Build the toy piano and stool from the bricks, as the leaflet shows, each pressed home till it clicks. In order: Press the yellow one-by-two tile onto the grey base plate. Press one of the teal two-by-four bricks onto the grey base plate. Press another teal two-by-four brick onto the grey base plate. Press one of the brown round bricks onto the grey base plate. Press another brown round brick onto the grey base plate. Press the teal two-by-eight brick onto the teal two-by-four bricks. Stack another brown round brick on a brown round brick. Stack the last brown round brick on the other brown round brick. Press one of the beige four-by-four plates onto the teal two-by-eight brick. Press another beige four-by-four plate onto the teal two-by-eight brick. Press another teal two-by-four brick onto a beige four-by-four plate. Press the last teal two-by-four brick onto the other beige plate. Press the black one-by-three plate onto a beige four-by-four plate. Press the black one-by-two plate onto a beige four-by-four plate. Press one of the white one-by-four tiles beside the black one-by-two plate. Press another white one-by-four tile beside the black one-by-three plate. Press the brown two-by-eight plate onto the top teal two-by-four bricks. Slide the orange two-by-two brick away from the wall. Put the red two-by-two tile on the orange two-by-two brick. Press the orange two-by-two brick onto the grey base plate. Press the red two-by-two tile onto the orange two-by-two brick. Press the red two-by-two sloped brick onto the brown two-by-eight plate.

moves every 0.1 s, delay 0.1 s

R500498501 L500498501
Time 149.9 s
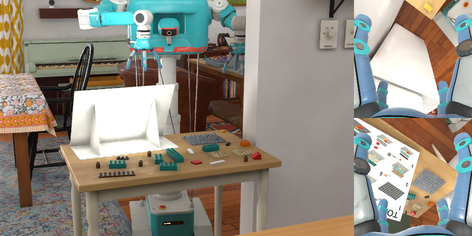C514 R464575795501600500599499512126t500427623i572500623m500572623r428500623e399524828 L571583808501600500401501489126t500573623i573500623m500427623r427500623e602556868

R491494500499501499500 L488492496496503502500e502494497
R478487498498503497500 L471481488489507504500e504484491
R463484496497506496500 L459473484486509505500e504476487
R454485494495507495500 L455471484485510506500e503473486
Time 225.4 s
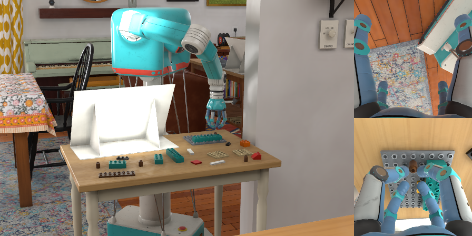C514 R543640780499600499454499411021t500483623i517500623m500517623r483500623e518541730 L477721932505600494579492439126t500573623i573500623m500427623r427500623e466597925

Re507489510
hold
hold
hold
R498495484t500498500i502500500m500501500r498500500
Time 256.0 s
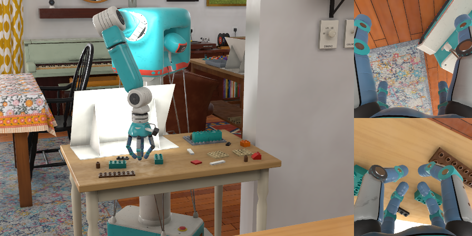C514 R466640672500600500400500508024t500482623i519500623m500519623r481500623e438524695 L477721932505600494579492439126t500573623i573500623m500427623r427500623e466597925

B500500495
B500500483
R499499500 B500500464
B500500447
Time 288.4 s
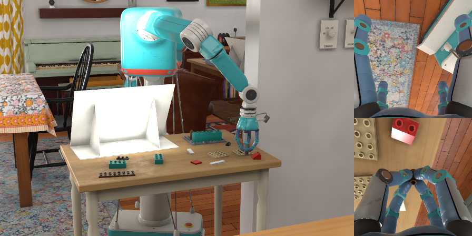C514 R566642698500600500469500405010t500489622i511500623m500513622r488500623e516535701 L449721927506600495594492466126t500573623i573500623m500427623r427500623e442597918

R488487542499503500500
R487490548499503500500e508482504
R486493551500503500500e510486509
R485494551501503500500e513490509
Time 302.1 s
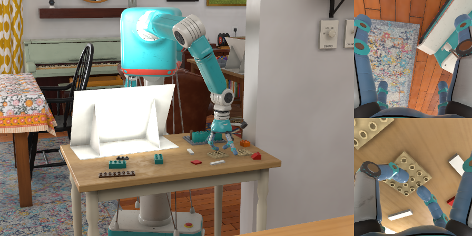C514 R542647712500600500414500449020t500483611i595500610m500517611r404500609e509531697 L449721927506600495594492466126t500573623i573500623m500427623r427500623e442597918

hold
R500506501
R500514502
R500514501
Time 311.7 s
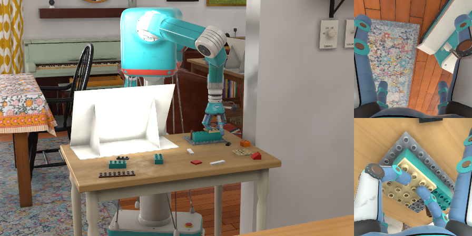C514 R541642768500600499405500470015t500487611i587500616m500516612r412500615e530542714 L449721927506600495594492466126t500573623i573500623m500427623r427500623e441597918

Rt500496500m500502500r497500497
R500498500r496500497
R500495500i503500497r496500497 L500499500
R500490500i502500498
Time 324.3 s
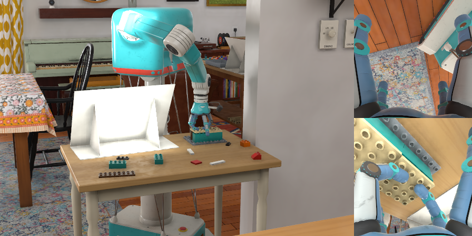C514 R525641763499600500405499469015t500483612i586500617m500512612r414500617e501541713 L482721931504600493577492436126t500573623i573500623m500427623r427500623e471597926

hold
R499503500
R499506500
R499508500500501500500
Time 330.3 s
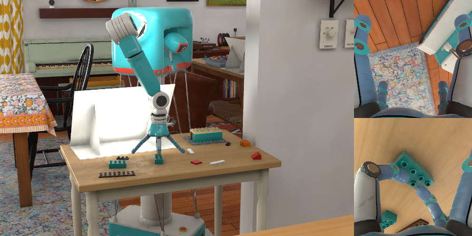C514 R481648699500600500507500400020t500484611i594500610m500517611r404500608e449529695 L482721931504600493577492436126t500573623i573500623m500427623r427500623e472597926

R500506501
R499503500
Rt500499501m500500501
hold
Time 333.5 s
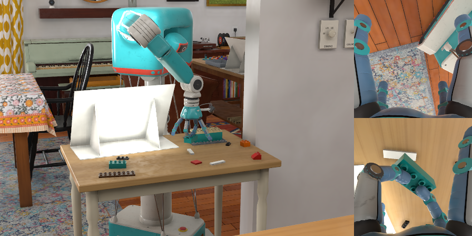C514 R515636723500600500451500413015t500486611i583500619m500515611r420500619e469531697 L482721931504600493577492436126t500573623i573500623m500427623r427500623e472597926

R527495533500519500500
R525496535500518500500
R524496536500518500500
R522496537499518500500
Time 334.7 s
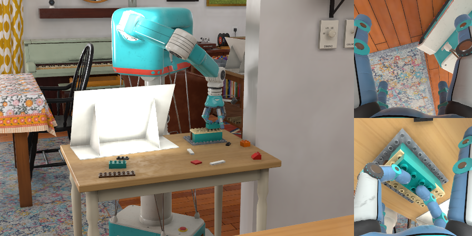C514 R540634767499600500405499468015t500486611i583500619m500515611r420500619e503544716 L482721931504600493577492436126t500573623i573500623m500427623r427500623e472597926

hold
hold
hold
R499501501
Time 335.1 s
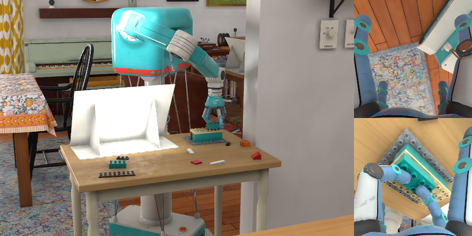C514 R541635768500600500405500470015t500486611i583500619m500515611r420500619e504546717 L482721931504600493577492436126t500573623i573500623m500427623r427500623e472597926

R499504501
R499505500
R500503500
R500501500
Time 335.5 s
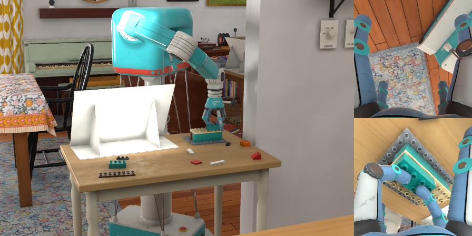C514 R541636768500600500405500470015t500486611i583500619m500515611r420500619e504547717 L482721931504600493577492436126t500573623i573500623m500427623r427500623e472597926

hold
hold
R500504500
R500507500
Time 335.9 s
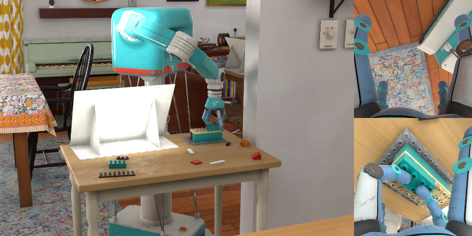C514 R541636768500600500405500470015t500486611i583500619m500515611r420500619e504547717 L482721931504600493577492436126t500573623i573500623m500427623r427500623e472597926

R500509500
R500511500
R499511500
R499509500
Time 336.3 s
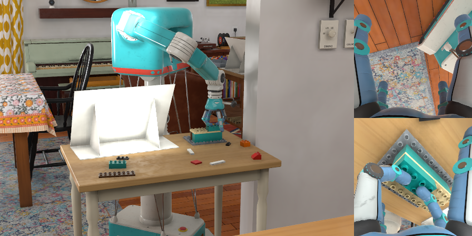C514 R541638768501600500405500470015t500487610i583500619m500516610r420500619e504548718 L482721931504600493577492436126t500573623i573500623m500427623r427500623e472597926

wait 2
R499511500
R499512500
R499506500
R499499500t500502499i503500498m500494498r500500501
R499498500t500501499i501500499m500498499r500500501
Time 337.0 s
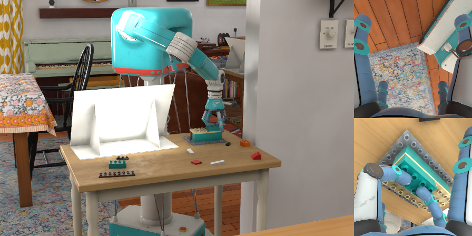C514 R541638768501600500405500470015t500487610i583500619m500516610r420500619e504548718 L482722931505600493577492436126t500573623i573500623m500427623r427500623e472597926

Rt500500499i501500500m500502499r501500500
Rt500499499r501500500
Ri501500499
Rm500501500
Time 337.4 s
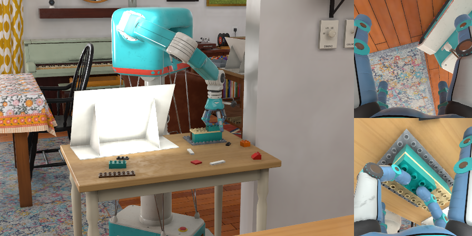C514 R541637768500600500405500470017t500486610i582500619m500517610r421500620e503548717 L482721931504600493577492436126t500573623i573500623m500427623r427500623e472597926

R500498500t500499500m500499500r498500499
R500494500i499500501m500498500
R500489500t500498501i505500497m500499501r492500495
R500482500t500498501i510500493m500500501r490500494
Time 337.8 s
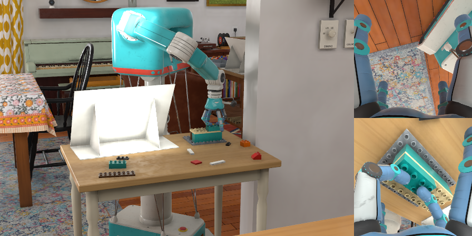C514 R541637768500600500405500470018t500485610i583500619m500517610r420500619e503547717 L482721931504600493577492436126t500573623i573500623m500427623r427500623e472597926

R500478500t500498501i507500495r490500494
R500484500i509500493r492500495
Rr493500495
Ri504500497r495500496
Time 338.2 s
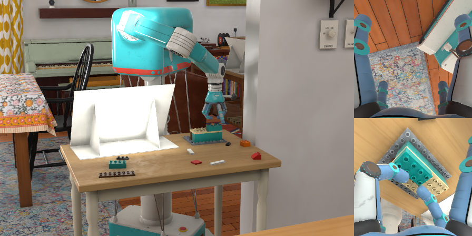C514 R541629768501600500405501470020t500483611i591500613m500516611r409500613e503543716 L482721931504600493577492436126t500573623i573500623m500427623r427500623e472597926

Ri503500497
hold
Rr499500499
Rt500497502i500500499m500503502r501500500
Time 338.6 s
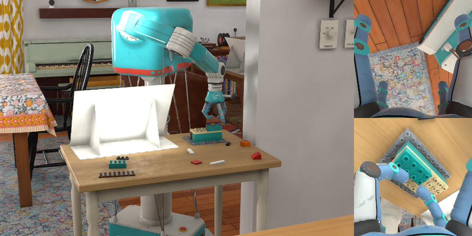C514 R541629768500600500405500470020t500483611i595500610m500516611r404500609e503543716 L482721931504600493577492436126t500573623i573500623m500427623r427500623e472597926

Rt500486510i494500505m500514510r506500505
Rt500468514i486500510m500535515r514500509
Rt500452511i480500513m500548511r518500511
Rt500459503i482500510m500543503r516500508
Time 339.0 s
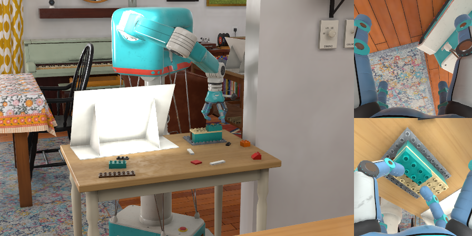C514 R541629768500600500405500470046t500470621i591500613m500529620r411500615e503543716 L482721931504600493577492436126t500573623i573500623m500427623r427500623e472597926

Rt500474497i488500506m500527497r509500503
Rt500489497r502500500
hold
hold
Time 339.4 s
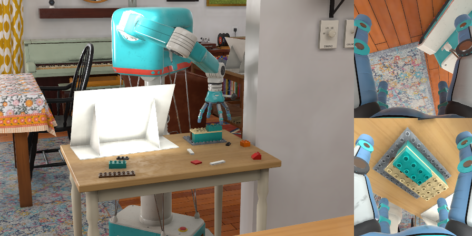C514 R541630768500600500405500470126t500429623i574500623m500571624r429500625e503543716 L482721931504600493577492436126t500573623i573500623m500427623r427500623e472597926

R491496486500504500500t500511500i491500500m500492500r508500499
R481494471500508500500t500513500i487500500m500488500r512500500e477488478
R473496460500511500500i488500500m500488500
R470499456500511500500t500507499i489500499m500489499r510500499
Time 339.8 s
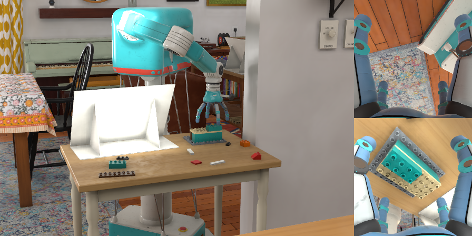C514 R537629762500600500403500475116t500436624i565500624m500565624r435500624e498541711 L482721931504600493577492436126t500573623i573500623m500427623r427500623e472597926

R467501455500512500500t500506500i488500500m500489500r510500500
R467501457500512500500t500506500i488500500m500488500r511500500
R465502457500512500500t500506500i487500500m500488500r512500500
R464502459500512500500t500507500i488500500m500488500r511500500e456487485
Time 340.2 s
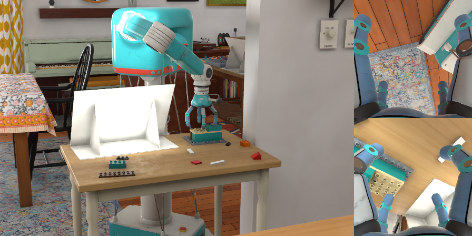C514 R523629743501600500400501493094t500444623i552500623m500552623r447500623e480537700 L482721931504600493577492436126t500573623i573500623m500427623r427500623e472597926

R463503460500512501500t500507500i488500500m500488500r511500500
R462503460500513501500t500508500i494500500m500490500r512500500
R460503461500513500500t500508500i495500500m500495500r505500500
R459503462500512500500t500508500i496500500m500496500r505500500
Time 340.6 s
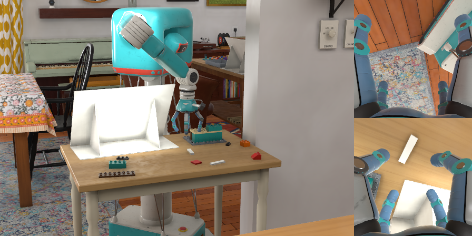C514 R507631726500600500401500511072t500453623i539500623m500538623r459500624e460531695 L482721931504600493577492436126t500573623i573500623m500427623r427500623e472597926

R458504464500512500500t500502500i498500500
R458505465500512500500t500507499i488500497m500487497r514500497
R457505467500512500500t500503500i498500500m500499500r502500500e469486504
R456504468500512500500t500505500
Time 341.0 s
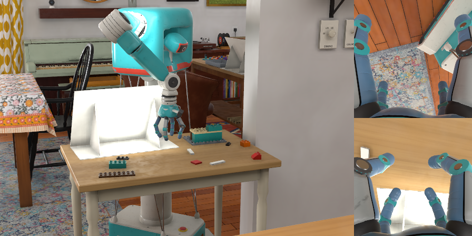C514 R489633710500600500404500529061t500459623i535500623m500533623r466500623e442526695 L482721931504600493577492436126t500573623i573500623m500427623r427500623e472597926

R456504469500512500500t500504500i498500500m500499500r502500500
R454506469500512501500t500503500i502500500m500503500r498500500
R453506470500512501500i502500500m500502500r498500500
R454506473500512500500
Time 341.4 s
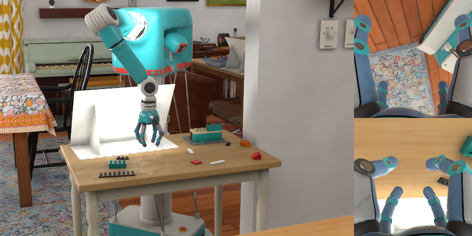C514 R470635697500600500411500546053t500465623i532500622m500531623r469500623e430521698 L482721931504600493577492436126t500573623i573500623m500427623r427500623e472597926

R455506476500512500500
R458507478500510500500
R467508483499508500500
R476507488499506500500
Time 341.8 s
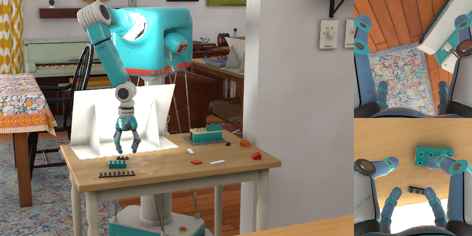C514 R450639686500600501420500560055t500465623i534500623m500534623r466500623e424519700 L482721931504600493577492436126t500573623i573500623m500427623r427500623e472597926

R487504494
hold
hold
hold
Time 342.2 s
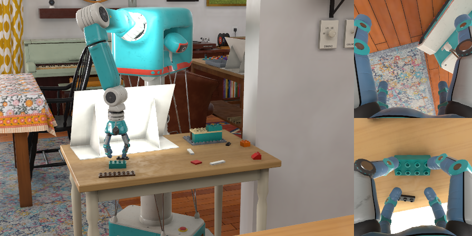C514 R444641683500600500423500564055t500465623i534500623m500534623r465500623e423520700 L482721931504600493577492436126t500573623i573500623m500427623r427500623e472597926

hold
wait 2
R501499501
hold
hold
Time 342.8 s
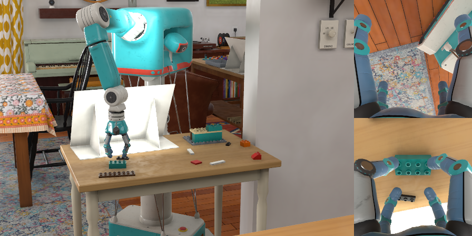C514 R444641683500600500423500564055t500465623i534500623m500534623r465500623e423520700 L482721931504600493577492436126t500573623i573500623m500427623r427500623e472597926

hold
R500509499
R500518499
R500518500501501500500
R500511500
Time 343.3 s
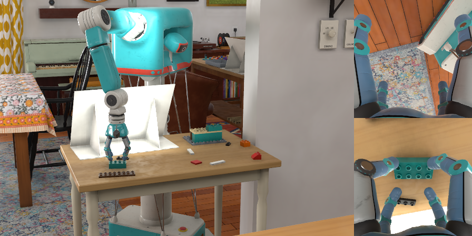C514 R444645683500600500423500564055t500465623i534500623m500534623r465500623e425523699 L482721931504600493577492436126t500573623i573500623m500427623r427500623e472597926

R500505500500500500500
R500503500
hold
hold
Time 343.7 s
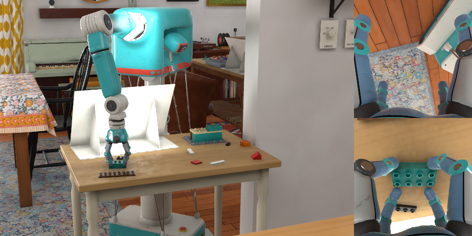C514 R444649683500600500424500565055t500465623i534500623m500534623r465500623e427526698 L482721931504600493577492436126t500573623i573500623m500427623r427500623e472597926

Rt500504500i497500500m500496500r504500500
Rt500505500i496500500r505500500
Rt500505500m500496500r505500500
Rt500505500i496500500m500496500r505500500
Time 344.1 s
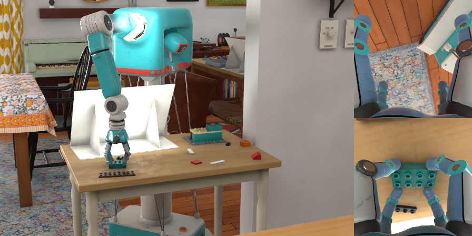C514 R444649683500600500424500565049t500469623i532500623m500531623r469500623e427526698 L482721931504600493577492436126t500573623i573500623m500427623r427500623e472597926

Rt500500501i496500500m500496500r502500500
Rt500499500i496500500m500496500r499500500
Rt500502499i499500500m500499500r502500499
Rt500513495i487500495m500486495r516500494
Rt500522491i474500488m500473488r530500487
Rt500526488i466500482m500466481r535500481
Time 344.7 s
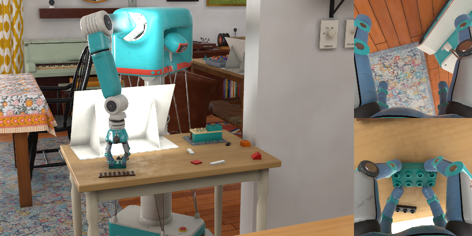C514 R444649683500600500424500565044t500472623i529500623m500529623r471500623e427526698 L482721931504600493577492436126t500573623i573500623m500427623r427500623e472597926

Rt500521490i469500484m500469483r532500483
R499498500t500521489i468500483m500468482r533500482
R500496500t500522489i467500482m500467481r534500481
R500492500t500523488i467500481r534500480
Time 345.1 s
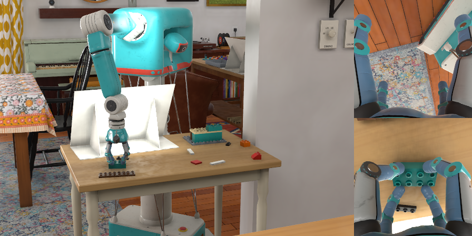C514 R444648683500600500424500565038t500475622i527500622m500527622r473500623e426526698 L482721931504600493577492436126t500573623i573500623m500427623r427500623e472597926

R500489500
R500485500
R500483500
R500487500
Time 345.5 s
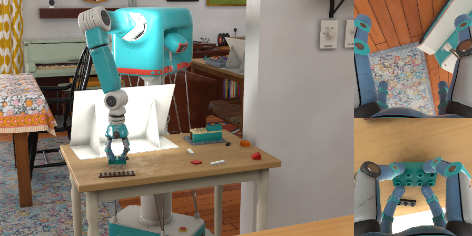C514 R444643683500600500424500565038t500475622i527500622m500527622r473500623e425523699 L482721931504600493577492436126t500573623i573500623m500427623r427500623e472597926

hold
hold
hold
R516494504500499500500
R533489508
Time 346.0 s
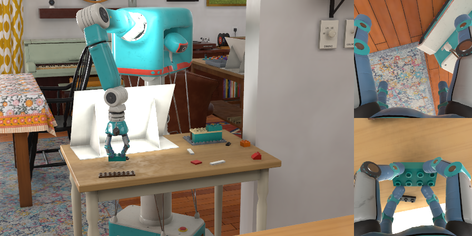C514 R444641683500600500424500565038t500475622i527500622m500527622r473500623e423520700 L482721931504600493577492436126t500573623i573500623m500427623r427500623e472597926

R545487511500498500500e513499496
R550489514500497500500
R552490517500497500500
R550491520500497500500
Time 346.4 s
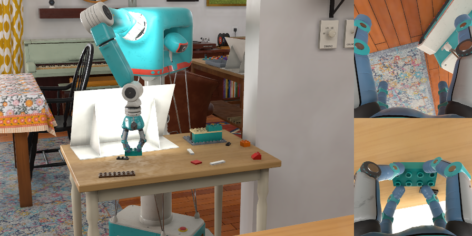C514 R462637687500600500422500562038t500475622i527500622m500527622r473500623e428520699 L482721931504600493577492436126t500573623i573500623m500427623r427500623e472597926

R549491523500497500500
R548491527500497500500
R546492530500497500500e530508495
R545492533500497500500
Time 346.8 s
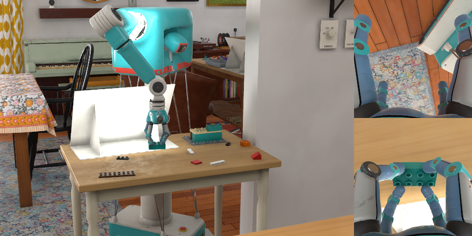C514 R483633697500600500419500559038t500475622i527500622m500527622r473500623e437523696 L482721931504600493577492436126t500573623i573500623m500427623r427500623e472597926

R542492535500497500500
R538493538500497500500
R535493541500497500500
R533493544500497500500e538509502
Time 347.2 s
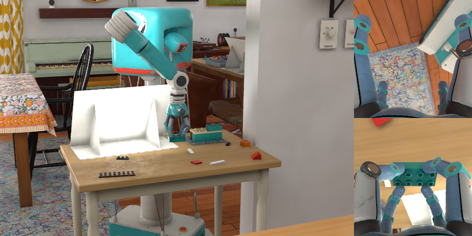C514 R501631712500600500417500555038t500475622i527500622m500527622r473500623e451528695 L482721931504600493577492436126t500573623i573500623m500427623r427500623e472597926

R530494546500497499500
R527494547500497499500
R523494549500497500500
R521495551500497500500e542512513
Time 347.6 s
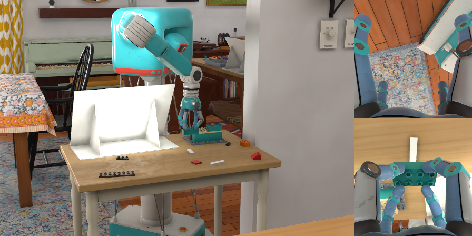C514 R515628732500600500414500551038t500475622i527500622m500527622r473500623e467532696 L482721931504600493577492436126t500573623i573500623m500427623r427500623e472597926

R518497553500497500500
R515498552500497500500
R511501545500498500500
R507506535500498500500
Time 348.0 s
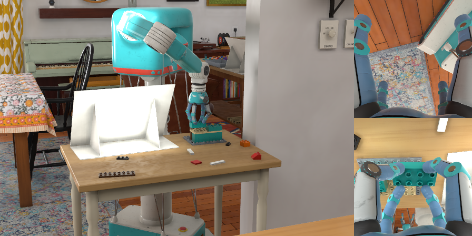C514 R523627754500600500412500547038t500476622i527500622m500527622r474500623e485539703 L482721931504600493577492436126t500573623i573500623m500427623r427500623e472597926

R504512519
R501515507
R499510500
R499503500
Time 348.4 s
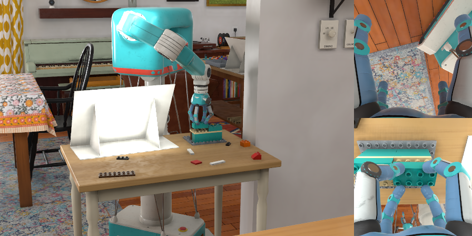C514 R525632763500600500411500546037t500476622i527500622m500527622r474500623e492545708 L482721931504600493577492436126t500573623i573500623m500427623r427500623e472597926

hold
hold
R501501500500500499500
R501503501500500498500
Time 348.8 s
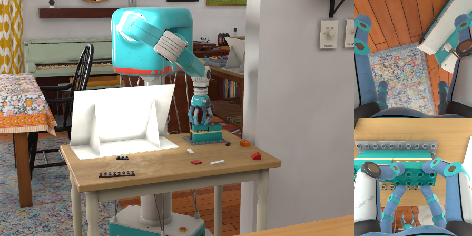C514 R525633763500600500411500546037t500476622i527500622m500526622r474500622e492546708 L482721931504600493577492436126t500573623i573500623m500427623r427500623e472597926

R501504501e502502502
R501503500e503500502
hold
hold
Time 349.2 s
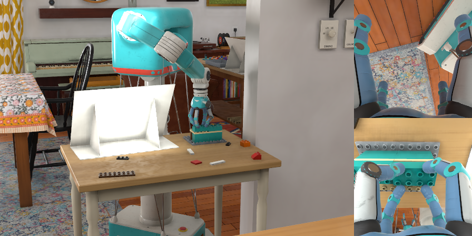C514 R526634764502600500411502546037t500476622i527500622m500526622r474500622e492546708 L482721931504600493577492436126t500573623i573500623m500427623r427500623e472597926

R500504500
R500507500
R500509500
R500512500
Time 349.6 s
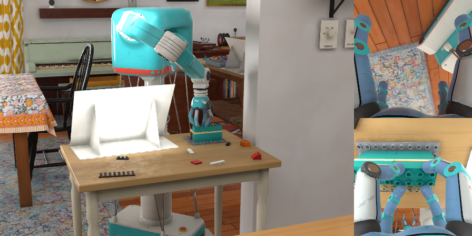C514 R526635764502600500411502546037t500476622i527500622m500526622r474500622e493547709 L482721931504600493577492436126t500573623i573500623m500427623r427500623e471597926

hold
hold
R500512500
hold
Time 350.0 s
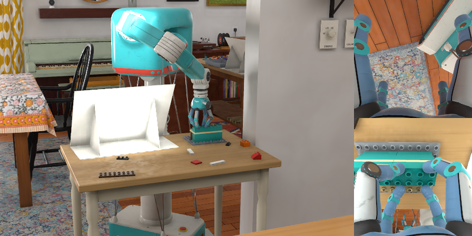C514 R526635764502600500411502546037t500476622i527500622m500527622r474500622e492547709 L482722931505600493577492436126t500573623i573500623m500427623r427500623e472597926

R499507500
R500501500t500522489r533500481
R500500500t500515493i475500488m500475488r525500487
Rt500502499i492500497m500492497r508500497
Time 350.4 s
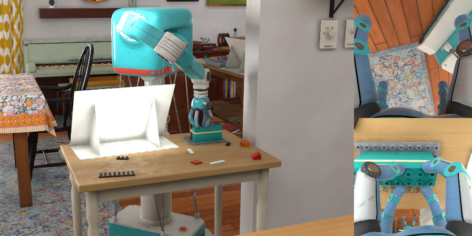C514 R526635764501600500411501546037t500476622i527500622m500527622r474500622e492547709 L482722931504600493577492436126t500573623i573500623m500427623r427500623e472597926

R499500500t500493501i504500500m500505500r495500500
Rt500491502i506500501m500507501r493500501
Rt500491502i507500501m500508501r492500501
Rt500494501i506500501
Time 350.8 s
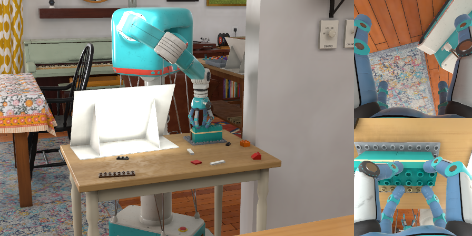C514 R526635764502600500411501546044t500471623i529500622m500529622r472500622e492547709 L482721931504600493577492436126t500573623i573500623m500427623r427500623e471597926

Rt500499500i502500500m500502500r498500500
R500498501
R500493500i499500500m500499500r501500500
R500487500t500501500
